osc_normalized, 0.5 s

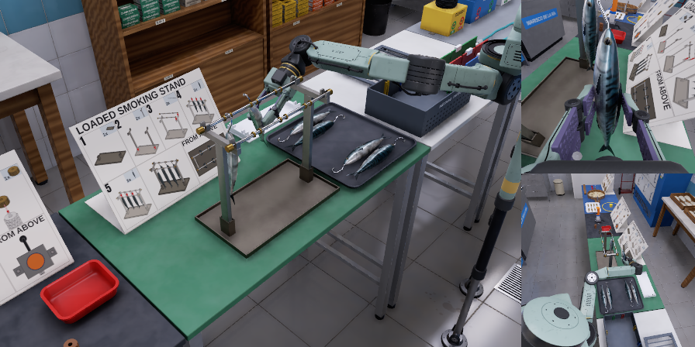R 767 474 171, 11 88 -47, 99 -6 13, 39. Base. Camera 125 1550 947, 41 -68 -61, -87 -50 -2

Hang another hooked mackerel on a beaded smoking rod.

[0.063, 0.441, -0.119, 0.551, -0.223, 0.200, 0.44, 0.000, 0.000, 0.000]
